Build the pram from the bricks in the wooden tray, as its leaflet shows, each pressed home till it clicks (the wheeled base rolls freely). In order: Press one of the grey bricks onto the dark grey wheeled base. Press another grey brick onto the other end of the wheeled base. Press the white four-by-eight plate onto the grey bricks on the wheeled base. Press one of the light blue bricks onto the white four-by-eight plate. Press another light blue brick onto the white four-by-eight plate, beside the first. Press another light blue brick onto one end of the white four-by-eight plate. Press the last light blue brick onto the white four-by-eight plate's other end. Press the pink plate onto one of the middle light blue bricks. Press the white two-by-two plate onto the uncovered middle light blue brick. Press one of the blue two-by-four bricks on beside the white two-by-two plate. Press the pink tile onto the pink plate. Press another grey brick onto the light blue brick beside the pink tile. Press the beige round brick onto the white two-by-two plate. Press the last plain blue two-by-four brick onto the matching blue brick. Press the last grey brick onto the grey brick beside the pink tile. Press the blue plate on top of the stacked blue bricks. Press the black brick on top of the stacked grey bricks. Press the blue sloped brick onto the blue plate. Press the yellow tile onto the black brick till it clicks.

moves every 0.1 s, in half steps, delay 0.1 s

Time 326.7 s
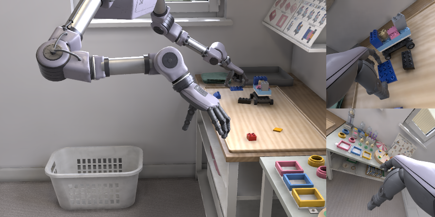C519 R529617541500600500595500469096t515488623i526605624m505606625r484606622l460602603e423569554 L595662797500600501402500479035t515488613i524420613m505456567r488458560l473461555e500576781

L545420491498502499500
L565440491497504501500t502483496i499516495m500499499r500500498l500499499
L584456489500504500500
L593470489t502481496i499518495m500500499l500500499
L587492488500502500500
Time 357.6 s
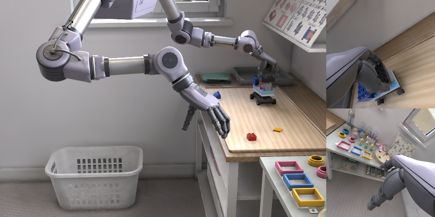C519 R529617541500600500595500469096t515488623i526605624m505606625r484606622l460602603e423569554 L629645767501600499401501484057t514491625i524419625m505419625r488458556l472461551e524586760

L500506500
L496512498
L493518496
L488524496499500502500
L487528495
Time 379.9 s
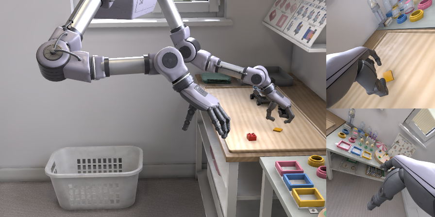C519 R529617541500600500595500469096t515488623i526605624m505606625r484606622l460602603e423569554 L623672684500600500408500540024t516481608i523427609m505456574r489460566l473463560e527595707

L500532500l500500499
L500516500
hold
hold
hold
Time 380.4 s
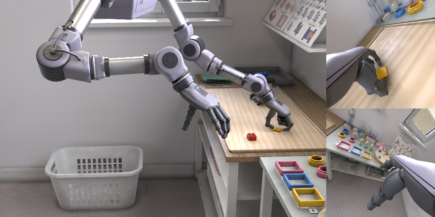C519 R529617541500600500595500469096t515488623i526605624m505606625r484606622l460602603e423569554 L623679684500600500408500540024t516481608i523427609m505456574r489460566l473463559e531593706

Lt500496500i500503500
Lt500494500i500505500
hold
Li500505500
Li500505500
Lt500499500
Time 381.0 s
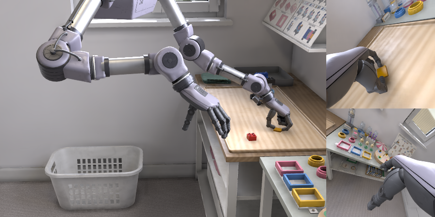C519 R529617541500600500595500469096t515488623i526605624m505606625r484606622l460602603e423569554 L623679684500600500408500540015t516475608i523433609m505456574r489460566l473463559e531593706

Lt500499499i500503499
Lt501489496i499511494m500500498r500500498l500500498
Lt502480492i498518489m500500497r500500497
Li498519489m500500497r500500497l500500497
Lt503478491i499520489m500500497r500500497
L500502500t503480492i499519490m500500497r500500497l500500498
Lt503481492i499518491m500500497r500500497l500500498
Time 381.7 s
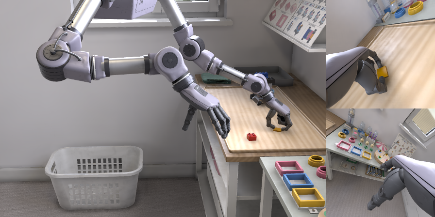C519 R529617541500600500595500469096t515488623i526605624m505606625r484606622l460602603e423569554 L623679684500600500408500540015t515475609i523435609m505456570r489460563l473463556e531593706

Lt503482493i499517491m500500497r500500497l500500498
Lt502483493i499516491m500500497r500499497l500499498
L500498500t502484494i499515492m500500497r500499497l500499498
L500490500t502485494i499514492m500500497l500499498
L501476503i499514493r500499498
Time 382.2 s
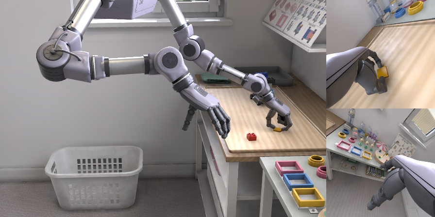C519 R529617541500600500595500469096t515488623i526605624m505606625r484606622l460602603e423569554 L623678684500600500408500540015t515475609i522435610m505456566r488459558l473462553e531593706

L501460507500498500500t502486494i499513493m500499498l500499499
L502442523500494500500t502486495r500498499
L503432547500488500500t502487495l500499499
L506428568500484500500i499512494l500499499
L506434581500482500500
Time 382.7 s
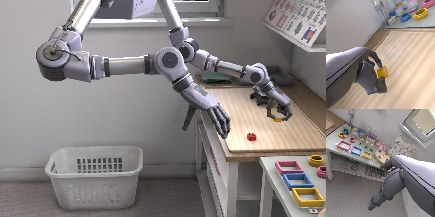C519 R529617541500600500595500469096t515488623i526605624m505606625r484606622l460602603e423569554 L624666689500600500407500536015t515475609i522435610m505455563r488457556l472461551e524596710

L508442587500480500500
L508450591500478500500
L508454596502476501500
L508458600501476503500
L508464600499476502500
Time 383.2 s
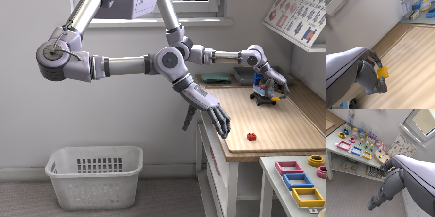C519 R529617541500600500595500469096t515488623i526605624m505606625r484606622l460602603e423569554 L625651713501600500401501517015t515475609i522435610m505455563r488457556l472460551e521598727

L509468601500476500500
L508472600500474500500
L508472600500474500500
L508476603500476500500
L508480607503474499500
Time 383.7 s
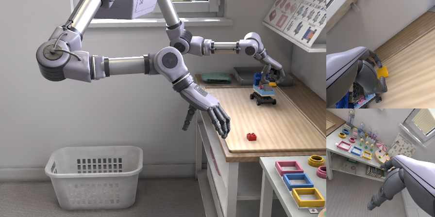C519 R529617541500600500595500469096t515488623i526605624m505606625r484606622l460602603e423569554 L627642740500600499400500494015t515475609i522435610m505455563r488457556l472460551e522593746

L507486602503476499500
L508492596500476500500
L506500577500480500500
L504510554501486498500
L502514528
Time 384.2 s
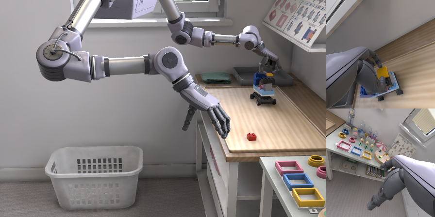C519 R529617541500600500595500469096t515488623i526605624m505606625r484606622l460602603e423569554 L629639767500600500404500472015t515475609i522435610m505455563r488457556l472460551e524586760

L501508512502498501500
hold
hold
hold
hold
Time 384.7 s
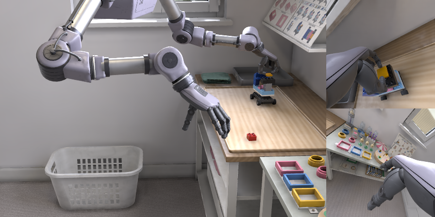C519 R529617541500600500595500469096t515488623i526605624m505606625r484606622l460602603e423569554 L630641770500600500405500469015t515475609i522435610m505455563r488457556l472460551e525585760

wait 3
L499504493494502499500
L497508487487502500500
L497510492
L499510497
L501510498
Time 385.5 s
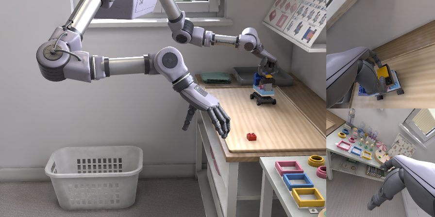C519 R529617541500600500595500469096t515488623i526605624m505606625r484606622l460602603e423569554 L629643769500600495405498470015t515475609i522435610m505455563r488457556l472460551e524585761

L500508500
L502506501
L502506501
L498510499
L493518496499500502500t500496500i500505499
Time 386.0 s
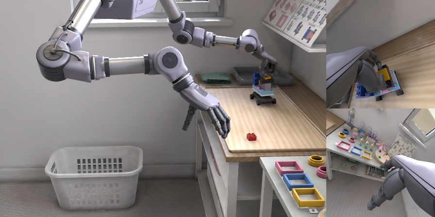C519 R529617541500600500595500469096t515488623i526605624m505606625r484606622l460602603e423569554 L630644769500600495405499470000t517465605i522444606m505455563r488457556l472460551e525585760

L488524496t499501502i500502500
L485526495t499504503i500501501
L484526496t499506504i500500501
L486522497498500504500t498507504i500499501m500500502r500501502l500500501
L489510499t498508504i500498502m500500503r500501503l500501502
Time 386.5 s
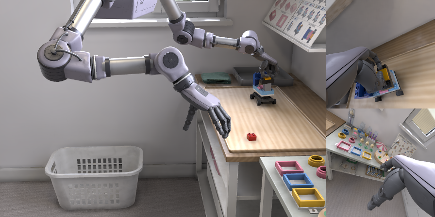C519 R529617541500600500595500469096t515488623i526605624m505606625r484606622l460602603e423569554 L630645768501600494404499470000t517463603i522443607m505455563r488457556l472460551e525586759

L495500502502500501500m500501504r500501504l500501503
L499498502t499506504i500499502m500501504r500501503l500501504
L500500500500500500500t500502503i500501501m500501504r500501503l500501503
Lt500501502m500500503r500501503l500501503
Lm500500503
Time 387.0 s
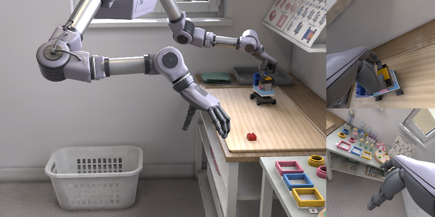C519 R529617541500600500595500469096t515488623i526605624m505606625r484606622l460602603e423569554 L630645768500600494404498470005t516468607i522440610m505457569r488459561l473461555e525585759

Lr500501502
Lm500500502l500500501
Lr500500501
Lr500500501l500500501
Lt499504502i500497500m500500501r500500501
Lt500509502i501490500m500500502r500500502l500501502
Lt500513501i502485500m500500502r500500502
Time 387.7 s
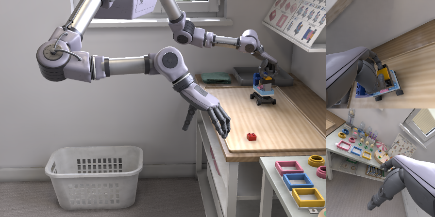C519 R529617541500600500595500469096t515488623i526605624m505606625r484606622l460602603e423569554 L630645768500600494404498470005t516469607i522440610m505456572r489460564l473462558e525585759

Lt500513501
Lt500510501i501493500
Lt499508501
hold
Lt500500499
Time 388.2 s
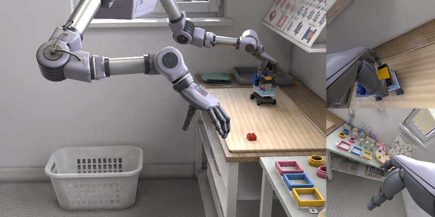C519 R529617541500600500595500469096t515488623i526605624m505606625r484606622l460602603e423569554 L630645768500600494404498470028t516484609i523425610m505457574r489460566l473463559e525585759

Lt500497500
Lt500497500
L500498500
L500494500
L496478496
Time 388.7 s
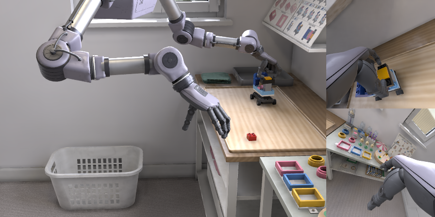C519 R529617541500600500595500469096t515488623i526605624m505606625r484606622l460602603e423569554 L630645768500600494404498470028t515483609i524424610m505457574r489460566l473463559e525585759

L489464486
L470462462
L451470437
L433480428
L423484430
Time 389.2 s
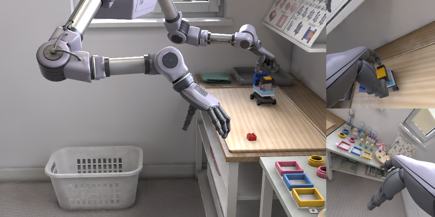C519 R529617541500600500595500469096t515488623i526605624m505606625r484606622l460602603e423569554 L624637761500600495405499470027t515483609i524424610m505456574r489460566l473463559e518586763

L412488444
L404494463
L399498491
L400502516
L407506542
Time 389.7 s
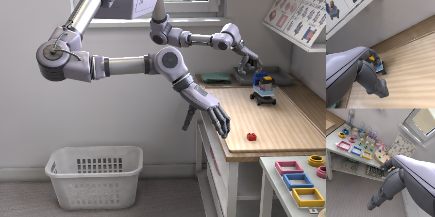C519 R529617541500600500595500469096t515488623i526605624m505606625r484606622l460602603e423569554 L600634749501600495405499470027t515483609i524424610m505456574r489460566l473463559e497586769

L415510558
L427514564
L440518561
L459522546
L473522531
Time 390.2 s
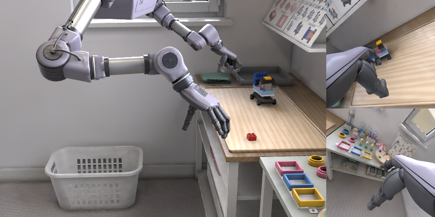C519 R529617541500600500595500469096t515488623i526605624m505606625r484606622l460602603e423569554 L578637763500600495404499470027t515483609i524424610m505456574r489460566l473463559e489555795

L487514513
L497504505
hold
hold
hold
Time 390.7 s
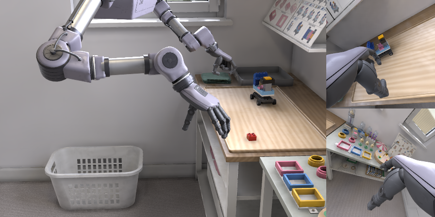C519 R529617541500600500595500469096t515488623i526605624m505606625r484606622l460602603e423569554 L575640767500600494404498470027t515483609i524424610m505456574r489460566l473463559e489550798

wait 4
Lt500500501i500499502m500500501
Lt500504507i500493509m500499512
Lt500514514i501482515m500486535
Lt500524513i502477512m500463546
Lt500524506i502482504m500443536
Li501492500m500458517
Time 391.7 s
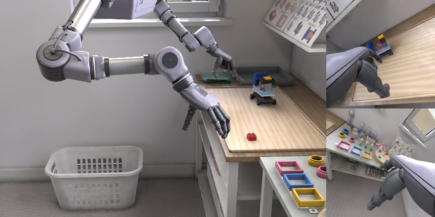C519 R529617541500600500595500469096t515488623i526605624m505606625r484606622l460602603e423569554 L575640767500600494404498470057t515497622i525405625m505444610r489460566l473463559e489550798

Li501495499m500474502
Lm500488499
Lt500501500
hold
hold
